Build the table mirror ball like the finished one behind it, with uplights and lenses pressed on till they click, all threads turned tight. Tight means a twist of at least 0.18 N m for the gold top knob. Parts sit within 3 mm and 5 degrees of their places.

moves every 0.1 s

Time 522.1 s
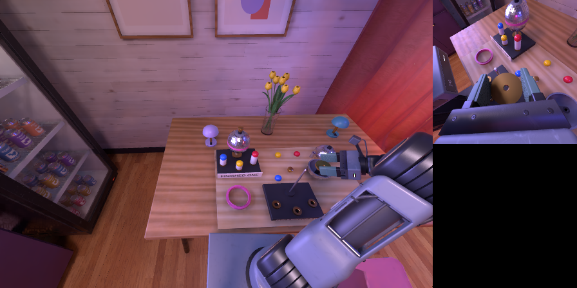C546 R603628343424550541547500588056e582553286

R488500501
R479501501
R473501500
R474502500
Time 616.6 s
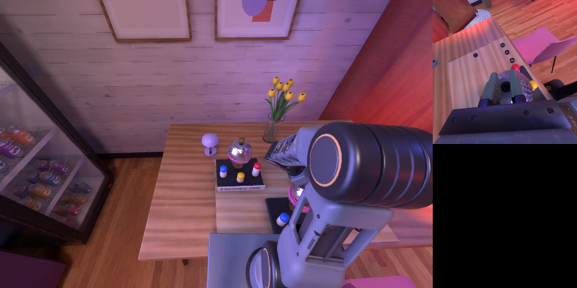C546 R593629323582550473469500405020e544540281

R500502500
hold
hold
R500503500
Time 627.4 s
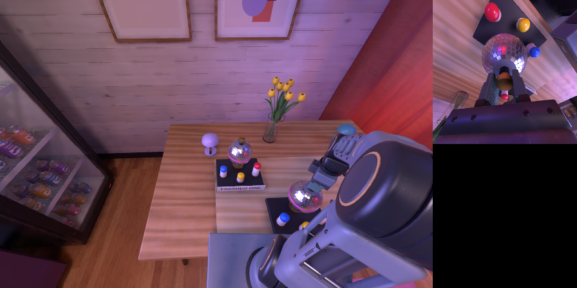C546 R591633324500600500428500430029e547537267

R501501500501553499500
R501500500501554499500
R501500500501554499500
R501500500501553498500
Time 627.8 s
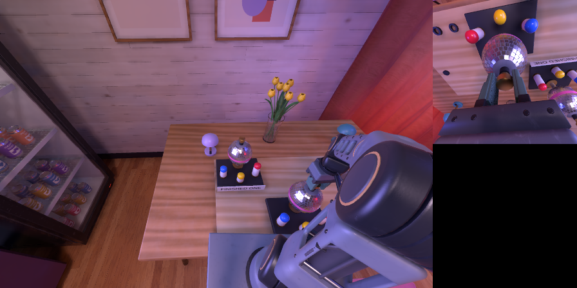C546 R591633324500600500400500505029e547537267

R501500500501553498500
R501500500500553499500
R501500500500553499500
R501500500500553499500
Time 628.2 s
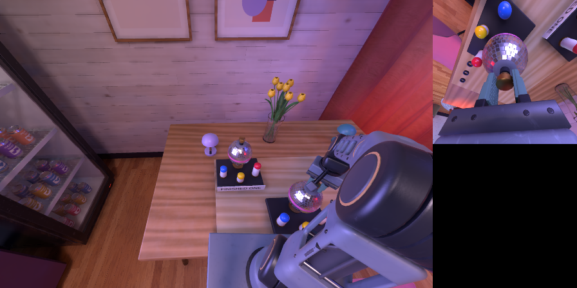C546 R591633324500600500435500576029e546537267

R501500500500553499500
R501500500500552499500
R500500500500552499500
R500500500500553499500
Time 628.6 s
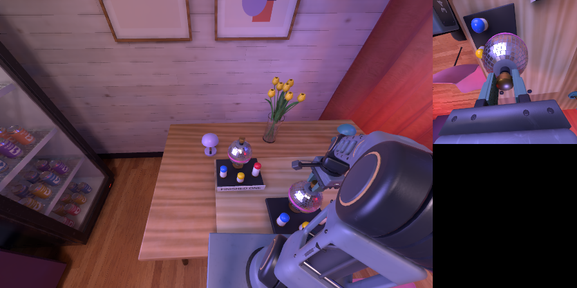C546 R591633324500600500509500600029e546537267

R500500501500553499500
R500500501500553499500
R500500501500553499500
R501500501500553499500
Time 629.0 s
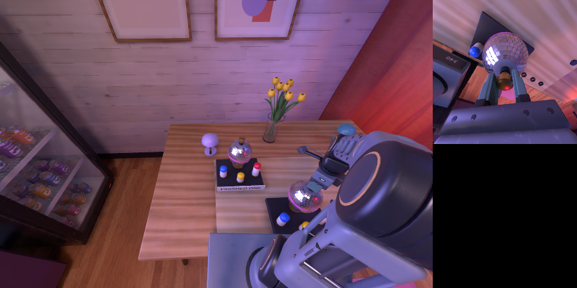C546 R591633324500600500579500561029e546537267

R501500501500553499500
R501500501500553499500
R501500501500553499500
R501500501500549499500
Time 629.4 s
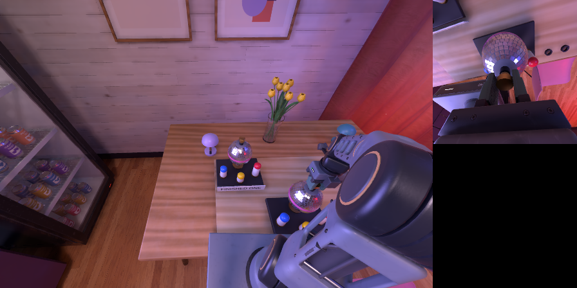C546 R591633324500600500599500485029e547537267

R501500501500530499500
R501500501500510499500
hold
hold
R500500500500500500500
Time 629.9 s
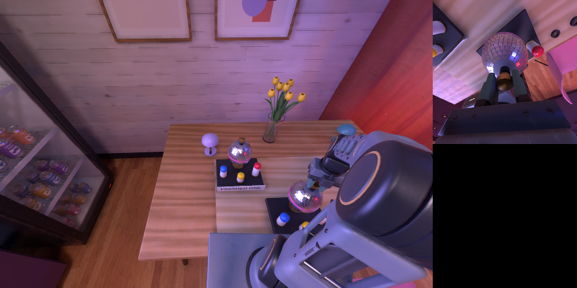C546 R591633324499600500591500459029e547537267

hold
hold
hold
R500500500500500500511
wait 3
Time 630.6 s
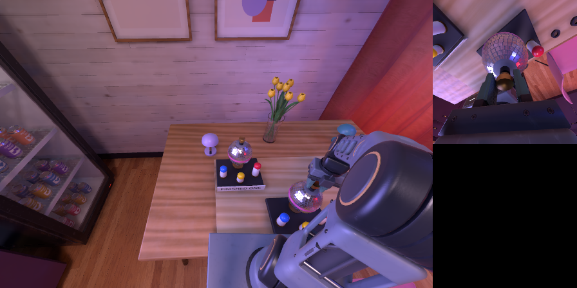C546 R591633324499600500591500458037e547537267

hold
hold
R501500500500491499500
R501500501500470499500
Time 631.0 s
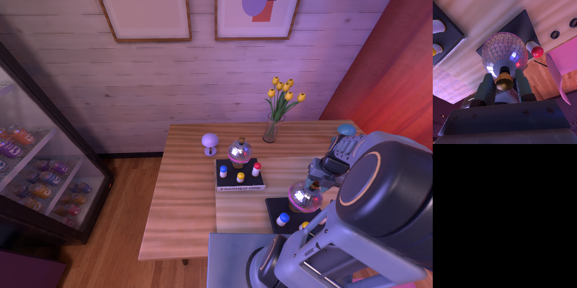C546 R591633324500600500593500463040e546537267

R501500501500452500500
R501500501499447500500
R500500500499446500500
R500500500500446500500
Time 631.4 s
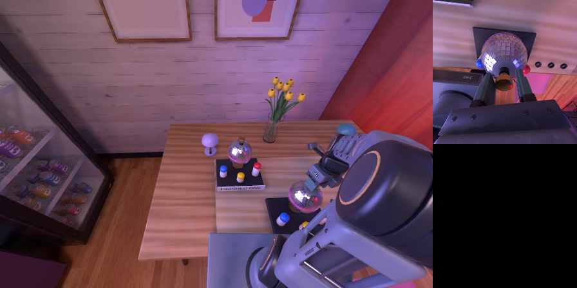C546 R591633324501600499592500539040e547537267

R500500500500446501500
R500500500499446501500
R501500500499446500500
R500500500500446500500
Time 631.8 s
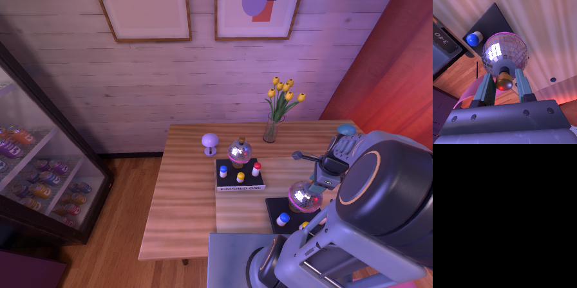C546 R591633324501600499533500594040e547537267

R500500500500446500500
R500500500500446500500
R500500500499446501500
R500500500499446501500
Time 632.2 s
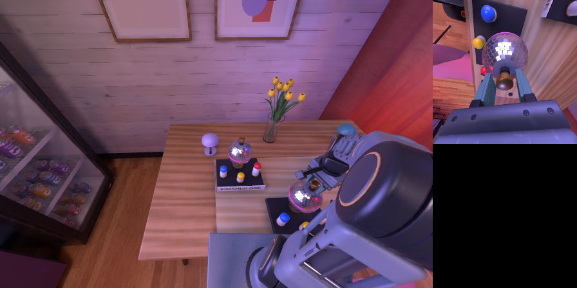C546 R591633324501600500453501588040e547537267

R500500500500446500500
R500500500500446500500
R500500500499446500500
R500500500499446500500
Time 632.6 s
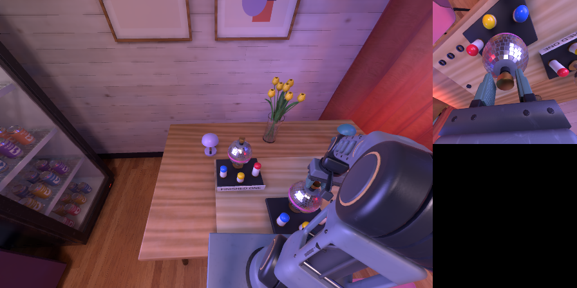C546 R591633324501600500403501525040e546537267

R500500500500446500500
R500500500500446500500
R500500500499446500500
R500500500499446500500
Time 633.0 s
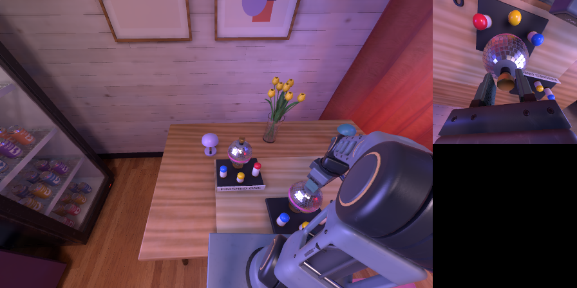C546 R591633324501600500417501445040e546537267

R500500500499446501500
R500500500499446501500
R500500500500446500500
R500500500500445500500
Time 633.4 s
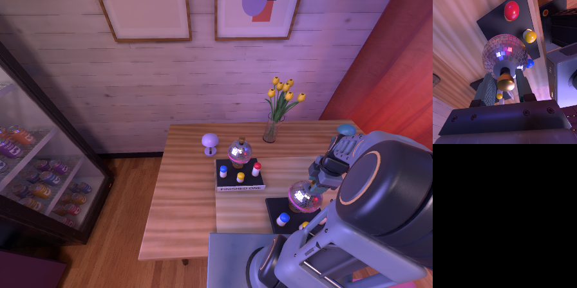C546 R591633324501600500484500401040e546537267

R500500500500445500500
R500500500500446501500
R500499500499455501500
R500500500500476500500
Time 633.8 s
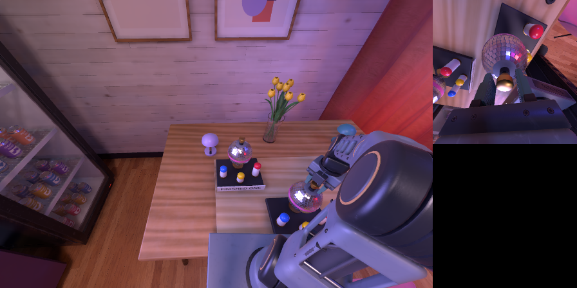C546 R591633324500600500559500419040e547537267

hold
hold
R500500500500500500461
hold
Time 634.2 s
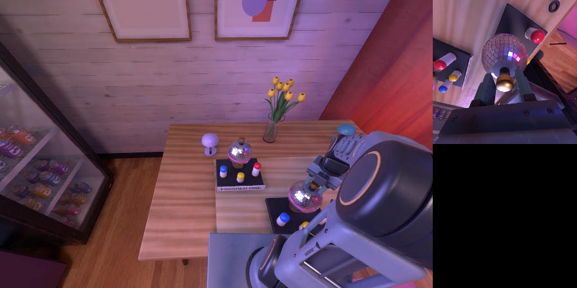C546 R591633324500600500564500423040e547537267

hold
hold
hold
hold
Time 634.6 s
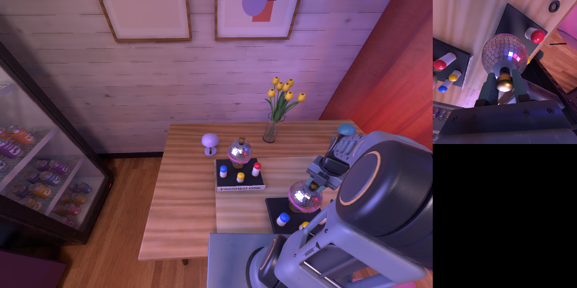C546 R591633324500600500564500423028e547537267

R500500500500509500500
R500500500500530500500
R500500500500547500500
R500500500500554500500
